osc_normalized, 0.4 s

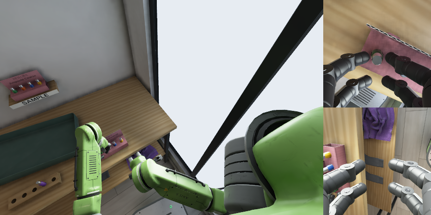R 326 -11 115, 44 9 -89, -88 -17 -45, 30, tips 19 -23 146, 18 23 147, -18 23 146, -18 -23 147. L 484 147 64, 14 10 -99, 57 -82 0, 20, tips 18 18 146, 18 -18 146, -18 -15 145, -18 15 145. Base. Camera 100 -30 811, 56 -25 -79, -40 -92 0

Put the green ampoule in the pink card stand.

[0.000, 0.000, 0.000, 0.000, 0.000, 0.000, 0.52, 0.000, 0.000, 0.000, 0.000, 0.000, 0.000, 0.000, 0.000, 0.000, 0.000, 0.000, 0.000, -0.020, 0.003, 0.186, 0.000, 0.000, 0.000, 0.59, 0.000, 0.015, -0.003, 0.000, -0.013, -0.002, 0.000, -0.026, 0.004, 0.000, 0.021, 0.003, 0.000, 0.000, 0.000]
